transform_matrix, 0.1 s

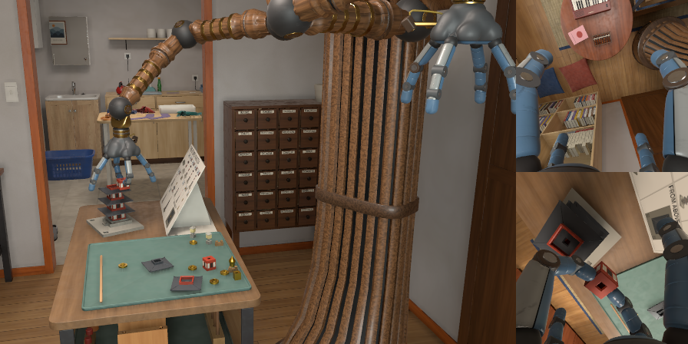R 492 -664 194, -1 -5 -100, 22 97 -5, 32, tips 0 -26 161, 117 0 177, 0 25 161, -117 0 176. L 471 563 607, 0 0 -100, 0 -100 0, 195, tips 0 110 179, 110 0 179, 0 -110 179, -110 0 179. Base. Camera 1467 983 721, -69 -67 -25, -70 72 1
right matrix: -0.975 0.224 -0.006 0.492 0.224 0.973 -0.050 -0.664 -0.005 -0.050 -0.999 0.194; gripper: 0.032; thumb: 0.000 -0.026 0.161; index: 0.117 0.000 0.177; middle: 0.000 0.025 0.161; ring: -0.117 0.000 0.176
left matrix: 1.000 0.000 -0.001 0.471 0.000 -1.000 -0.001 0.563 -0.001 0.001 -1.000 0.607; gripper: 0.195; thumb: 0.000 0.110 0.179; index: 0.110 0.000 0.179; middle: 0.000 -0.110 0.179; ring: -0.110 0.000 0.179
base: 0.000 0.000 0.000

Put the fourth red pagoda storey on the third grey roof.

right matrix: -0.978 0.207 -0.004 0.485 0.207 0.977 -0.051 -0.708 -0.007 -0.051 -0.999 0.200; gripper: 0.017; thumb: 0.000 -0.020 0.157; middle: 0.000 0.013 0.154; ring: -0.116 0.000 0.177
left matrix: 1.000 0.000 -0.002 0.471 0.000 -1.000 0.000 0.564 -0.002 0.000 -1.000 0.607
